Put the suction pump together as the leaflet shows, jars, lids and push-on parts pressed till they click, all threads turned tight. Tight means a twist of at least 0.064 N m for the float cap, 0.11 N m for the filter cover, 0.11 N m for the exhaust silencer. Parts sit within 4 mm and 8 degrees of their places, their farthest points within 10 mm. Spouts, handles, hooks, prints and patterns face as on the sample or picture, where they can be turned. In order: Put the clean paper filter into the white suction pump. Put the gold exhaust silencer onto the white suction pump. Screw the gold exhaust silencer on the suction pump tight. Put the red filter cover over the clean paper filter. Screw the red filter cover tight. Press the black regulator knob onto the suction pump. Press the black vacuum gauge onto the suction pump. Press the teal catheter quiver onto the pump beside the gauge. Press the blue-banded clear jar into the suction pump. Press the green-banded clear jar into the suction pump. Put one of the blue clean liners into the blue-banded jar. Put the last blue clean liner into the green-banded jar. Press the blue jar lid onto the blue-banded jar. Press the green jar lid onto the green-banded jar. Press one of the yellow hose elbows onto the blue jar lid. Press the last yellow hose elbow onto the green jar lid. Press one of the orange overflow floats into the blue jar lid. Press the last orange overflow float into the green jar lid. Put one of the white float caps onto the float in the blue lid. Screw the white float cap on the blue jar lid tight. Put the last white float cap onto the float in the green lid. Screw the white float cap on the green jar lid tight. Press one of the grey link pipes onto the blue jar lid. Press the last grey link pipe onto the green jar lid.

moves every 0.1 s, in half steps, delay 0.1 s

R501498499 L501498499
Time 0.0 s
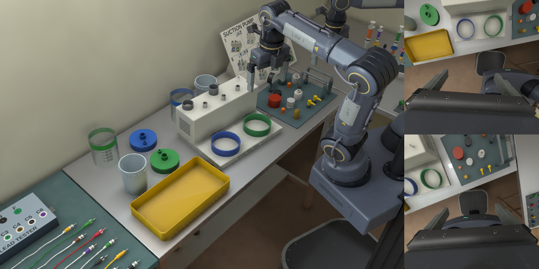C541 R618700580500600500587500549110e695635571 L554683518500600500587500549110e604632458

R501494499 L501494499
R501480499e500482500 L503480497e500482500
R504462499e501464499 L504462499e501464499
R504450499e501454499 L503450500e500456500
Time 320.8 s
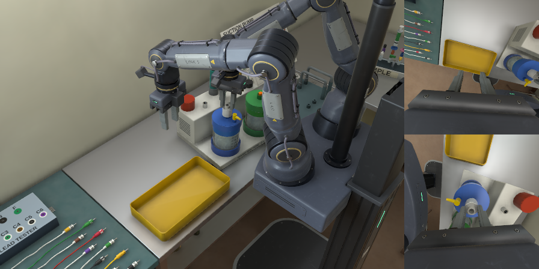C541 R527723542500600500404500526027e592622551 L480699491500600500557500582039e543616451

R503500500500400500500
R503500500500400500500
R503498500499400501500e499508531
R503498500499422501500
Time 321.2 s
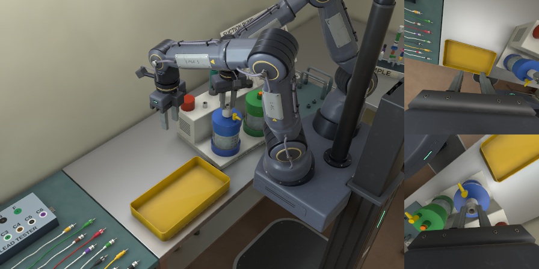C541 R527723542500600500412500452027e592623558 L480699491500600500557500582039e543616451

R503498500500460500500
hold
hold
R503500500500500500496
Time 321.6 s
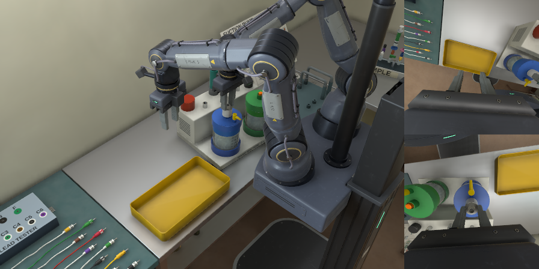C541 R527723542500600500428500430027e592624559 L480699491500600500557500582039e543616451

hold
hold
hold
hold
R504498501500502500496
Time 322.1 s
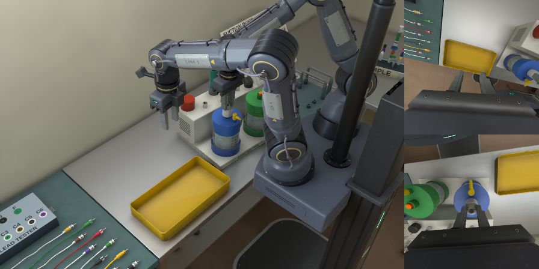C541 R527723542500600500428500430023e592624559 L480699491500600500557500582039e543616451

hold
R503498500500500500496
hold
R503498500500500500496
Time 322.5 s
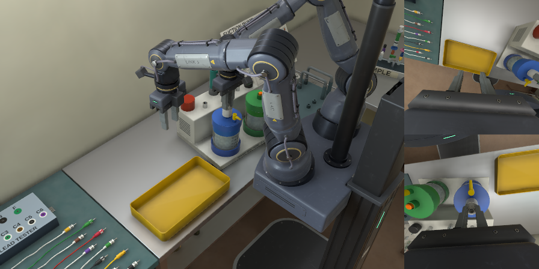C541 R527723542500600500428500431017e592624559 L480699491501600500557500582039e543616451

R503500500500524500500
R503500500500568500500
R503500500500598500500
R503500500500606500500
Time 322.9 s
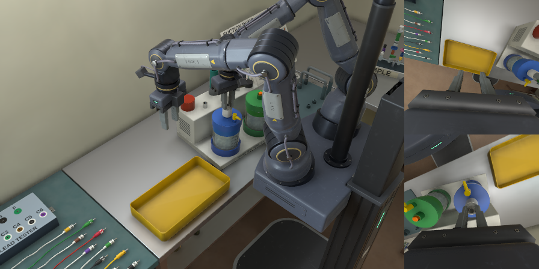C541 R527723542500600500405500468017e592623556 L481699491500600500557500582039e543616451

R503500500500608500500e503492457
R503500500500608500500
R503500500500610500500
R503500500500608500500
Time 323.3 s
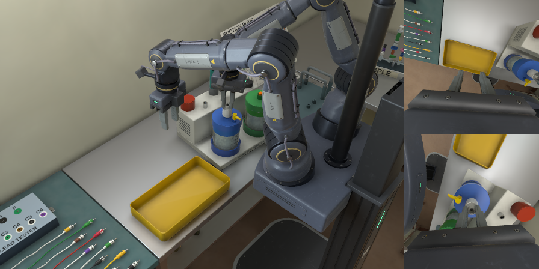C541 R527723542500600499412500547017e593622547 L480699491500600500557500582039e543616451

R503500500501608499500
R503500500501608499500e499502453
R503500500500610500500
R503502500501610501500
